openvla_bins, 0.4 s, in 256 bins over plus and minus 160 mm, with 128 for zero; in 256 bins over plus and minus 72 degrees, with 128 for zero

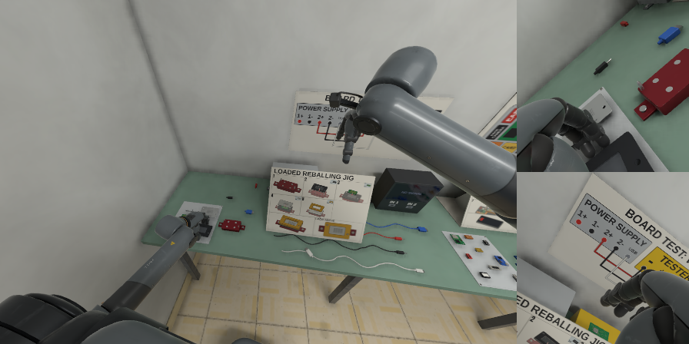R 241 -72 488, 0 75 66, 29 -63 72, 96, tips 17 -13 122, 29 106 123, 6 107 125, -18 107 121. L -260 262 796, 0 73 69, -20 67 -71, 64, tips 17 -6 124, 27 -87 125, 6 -87 124, -13 -40 67. Base. Camera 742, 0 -75 -66

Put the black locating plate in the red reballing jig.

128 128 128 128 128 128 255 128 128 128 128 128 128 128 128 128 128 128 128 128 128 128 128 128 128 146 128 125 128 128 131 128 128 131 128 128 128 128 128 128 128
